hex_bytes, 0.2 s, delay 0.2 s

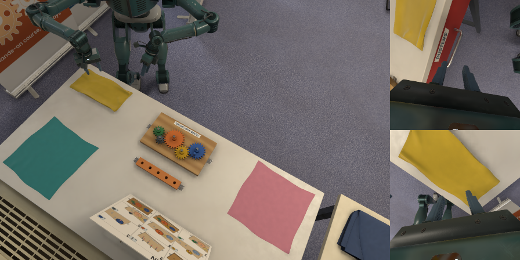R -457 1045 821, 1 100 0, -93 1 -37, 51. L -216 1125 884, -35 87 -34, 30 45 84, 37. Base. Camera 1955, 5 90 43, 100 -6 0

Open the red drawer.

86B8697F18038019918907F08258C98D388B8D6AA4800800800
